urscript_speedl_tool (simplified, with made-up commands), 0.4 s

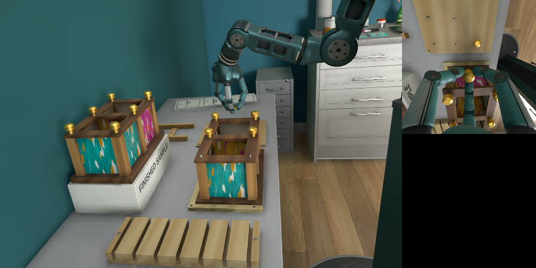R 64 370 1031, 9 100 3, 76 -5 -65, 20, tips 0 -19 152, 15 9 153, -16 9 152. Base. Camera 525, -4 40 91, 99 11 0

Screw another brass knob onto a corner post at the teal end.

speedl(in_tool([-0.259, 0.111, -0.087, 0.03, -0.02, -0.64]), a=5)
rq_move(246)
set_thumb([0.000, 0.000, 0.000])
set_index([0.000, 0.000, 0.000])
set_middle([0.000, 0.000, 0.000])
set_base([0.000, 0.000, 0.000])
